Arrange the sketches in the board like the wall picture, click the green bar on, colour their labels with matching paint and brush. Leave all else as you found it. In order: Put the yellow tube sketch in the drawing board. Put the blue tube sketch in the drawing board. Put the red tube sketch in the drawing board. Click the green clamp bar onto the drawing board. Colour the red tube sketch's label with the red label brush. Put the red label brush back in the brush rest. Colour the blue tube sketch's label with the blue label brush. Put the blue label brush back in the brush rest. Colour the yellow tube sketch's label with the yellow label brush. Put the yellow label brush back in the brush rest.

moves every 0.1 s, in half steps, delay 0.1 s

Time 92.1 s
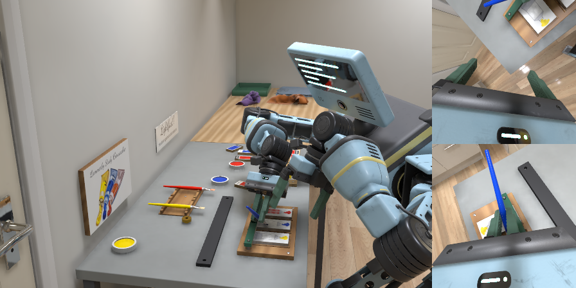C517 R526641531469573440411500546011e534603641 L544620498460591494587540529110e588613441

R506506525
R507504524
R504502504
R498502484
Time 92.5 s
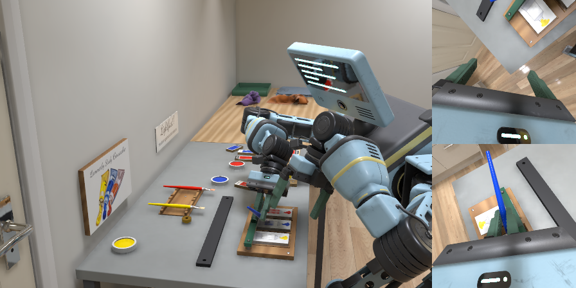C517 R528642536469573440411500546011e535603646 L544620498460591494587540529110e588613441

R495502473
R497502475
R501500493
R506500514
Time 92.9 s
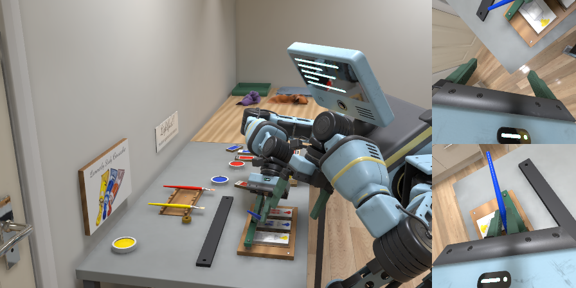C517 R527643532469574440411500546011e534603641 L544620498460591494587540529110e588613441

R507500524
R506502523
R503502503
R500502483
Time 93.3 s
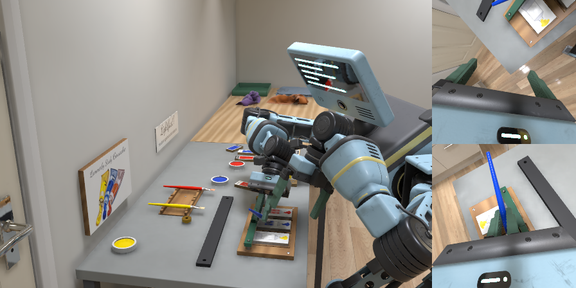C517 R529643535469573440411500546011e534604645 L544620498460591494587540529110e588613441

R497502472
R497502475
R500502494
R506502514
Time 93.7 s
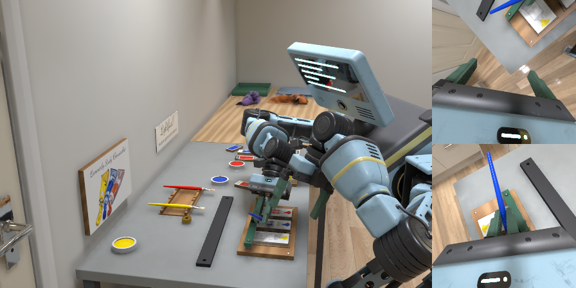C517 R528643531469574440411500546011e534604640 L544620498460591494587540529110e588613441

R507502524
R506502523
R503502503
R500502483
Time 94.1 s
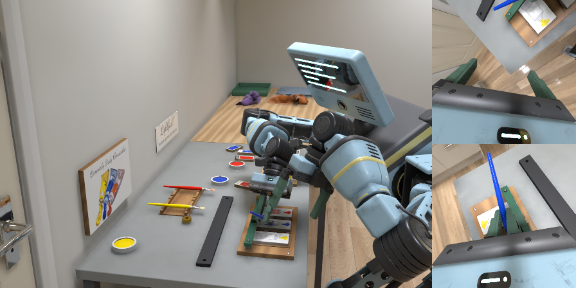C517 R530644535468573440411500546011e534604644 L544620498460591494587540529110e588613441

R498502473
R495500476e500496477
R500500494e501492493
R506500514
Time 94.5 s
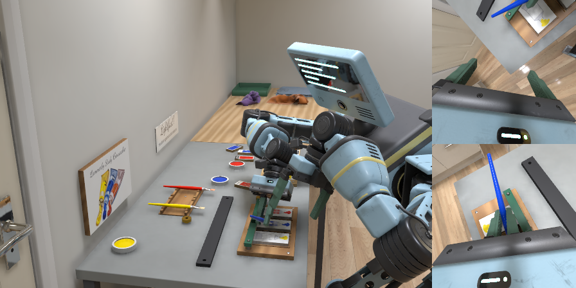C517 R529644530469574440411500546011e534604640 L544620498460591494587540529110e588613441

R507502524
R506502523
R503502503
R500502483
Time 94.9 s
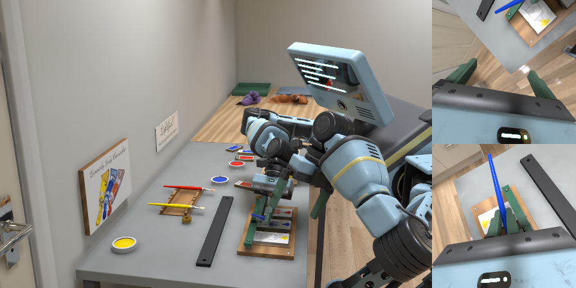C517 R530644534468573440411500546011e534603643 L544620498460591494587540529110e588613441

R498502473
R497500475
R501500493
R506500514
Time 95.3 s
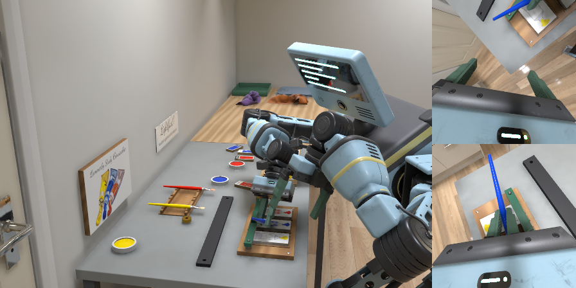C517 R530644530469574440411500546011e534604639 L544620498460591494587540529110e588613441

R509502525
R506502523
R503502503
R498502482
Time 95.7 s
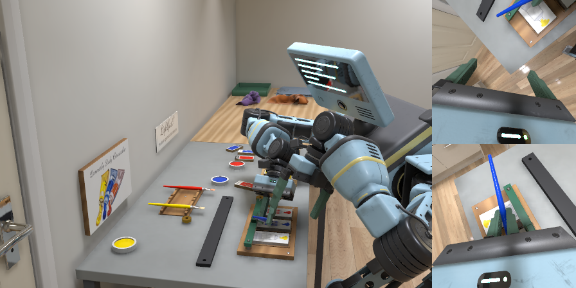C517 R532645534469573440411500546011e534604643 L544620498460591494587540529110e588613441

R495502470
R495500470
R497494480
R498488493
